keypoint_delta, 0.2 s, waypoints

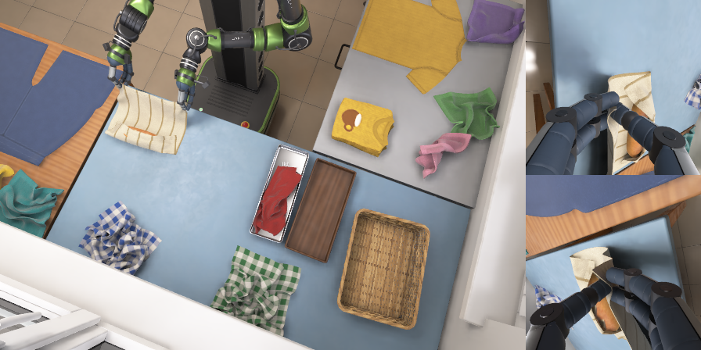R -522 1170 633, -21 83 -51, 53 54 66, 0, tips 0 -10 144, 12 1 146, -12 1 146. L -281 1170 543, -20 83 -52, -29 -56 -78, 0, tips 0 3 145, 12 -3 147, -12 -3 147. Base. Camera 1268, 1 97 23, 100 -1 0

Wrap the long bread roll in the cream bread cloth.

R494481480492498500492498500t500507497i500494497m500493497 L489479479502502502502502502t500478487i500518490m500518490 B500500500
